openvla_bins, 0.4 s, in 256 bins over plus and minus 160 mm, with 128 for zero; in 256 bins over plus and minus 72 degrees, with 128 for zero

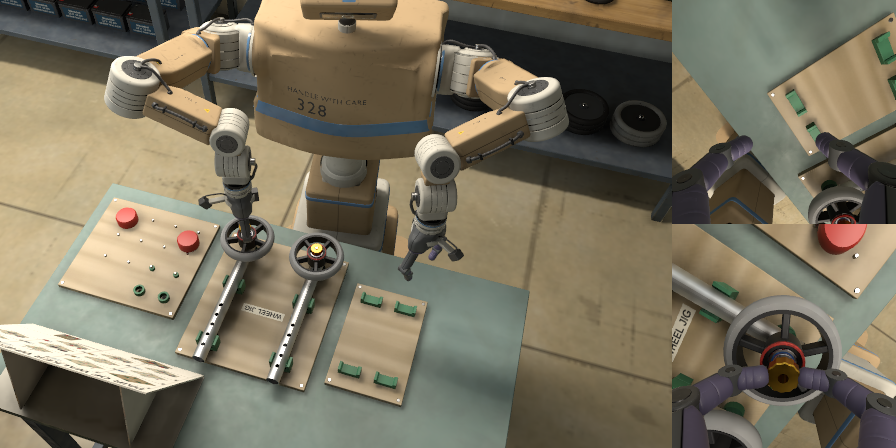R -208 12 1526, -1 59 81, -23 -79 57, 21, tips 0 -19 130, 0 18 131. L 178 87 1393, -1 59 81, -73 54 -41, 57, tips 0 37 146, 0 -36 147. Base. Camera 1344, 1 -59 -81

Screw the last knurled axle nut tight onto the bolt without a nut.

128 132 133 128 132 133 12 128 128 128 128 128 128 128 128 128 128 128 128 116 128 128 128 128 128 128 128 128 128
